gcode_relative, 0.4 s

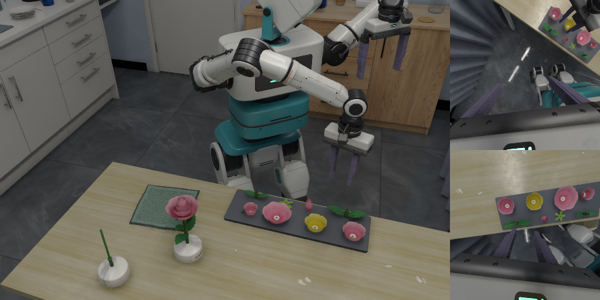R 454 47 171, -1 -1 -100, -84 -55 1, 48. L 270 272 398, 0 0 -100, 0 -100 0, 128. Base. Camera 1239 -588 994, -76 26 -59, 35 94 -4

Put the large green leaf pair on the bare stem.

T1 G91 G1 X20.3 Y19.4 Z-61.9 A0.2 B-0.3 C-14.1 S47.9
